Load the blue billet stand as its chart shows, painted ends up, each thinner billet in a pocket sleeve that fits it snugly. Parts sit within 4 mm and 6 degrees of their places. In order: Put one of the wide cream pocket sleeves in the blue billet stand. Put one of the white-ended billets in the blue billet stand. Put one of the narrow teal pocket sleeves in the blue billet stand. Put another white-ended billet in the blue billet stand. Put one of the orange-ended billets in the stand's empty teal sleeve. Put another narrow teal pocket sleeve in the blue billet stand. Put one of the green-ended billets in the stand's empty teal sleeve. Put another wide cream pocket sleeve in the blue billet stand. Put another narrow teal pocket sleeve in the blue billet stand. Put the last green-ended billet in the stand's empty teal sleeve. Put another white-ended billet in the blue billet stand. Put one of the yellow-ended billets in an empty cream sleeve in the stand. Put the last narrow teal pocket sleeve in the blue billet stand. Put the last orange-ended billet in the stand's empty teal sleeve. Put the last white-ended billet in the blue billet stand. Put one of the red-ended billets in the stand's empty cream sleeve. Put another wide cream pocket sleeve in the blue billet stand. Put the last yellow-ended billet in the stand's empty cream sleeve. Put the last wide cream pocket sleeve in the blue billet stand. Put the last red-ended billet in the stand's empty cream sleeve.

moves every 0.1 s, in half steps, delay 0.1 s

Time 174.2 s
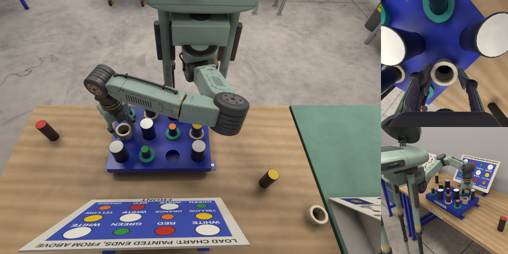C557 R441668354500600499425500434057e529612333

R500536500
R500530500
R500516500
R501506501
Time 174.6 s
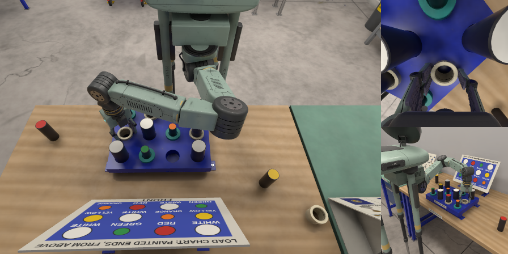C557 R441673354500600499425500434057e529615332

hold
hold
R500502500501500499514
hold
R500500500
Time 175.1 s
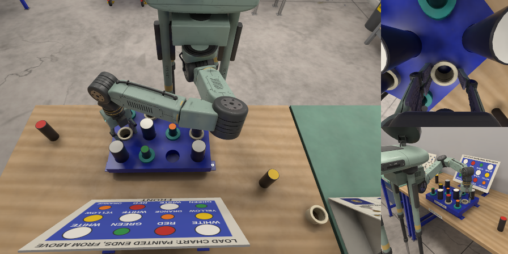C557 R441673354501600500425500434059e528615332

R501492501
R501470501
R500446500
R503418497e503460517
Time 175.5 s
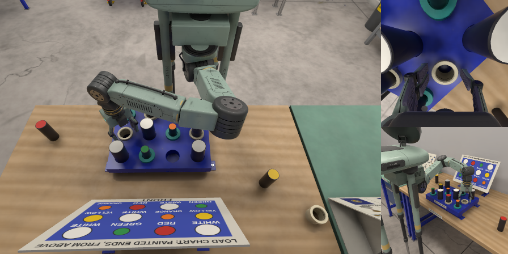C557 R441670354501600500425500434071e529613333

R509402494
R526402486
R544416474500502500500
R570440460500504500500
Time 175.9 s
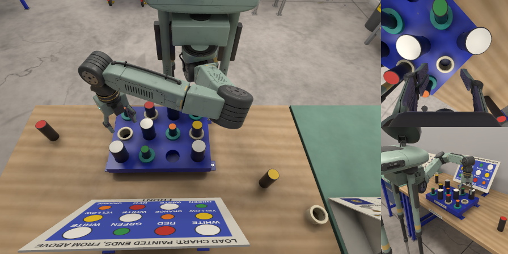C557 R445651352500600499425500434071e533606337

R586462453500506500500
R597482451501508499500
R601498449500510497500e587532527
R603510451499510499500e594516545
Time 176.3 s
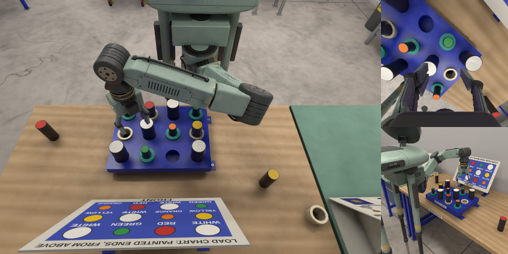C557 R462643342500600500422500438071e551611341

R603514454499510499500e592510555
R607514455500510500500e592504567
R608516456501512499500e585498573
R607516461500512497500e574498573
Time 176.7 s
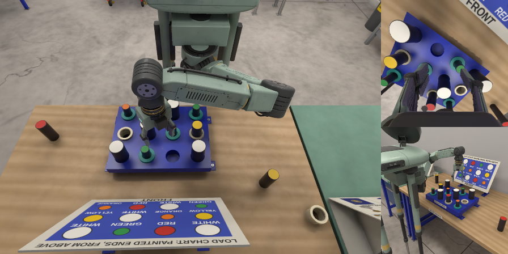C557 R484646333499600500417499444071e570613354

R608516462499512499500e568500576
R605514465500512500500e558504572
R609514466500512500500e553514566
R611514468499512499500e546504570
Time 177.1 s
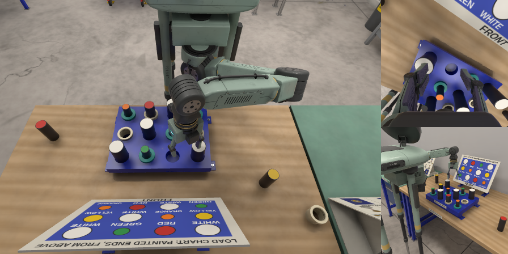C557 R506649325499600500413499451071e583614369

R607514472499512499500e539506563
R611514473500512497500e534502564
R611516476501510499500e529502561
R611516479499510499500e525510554
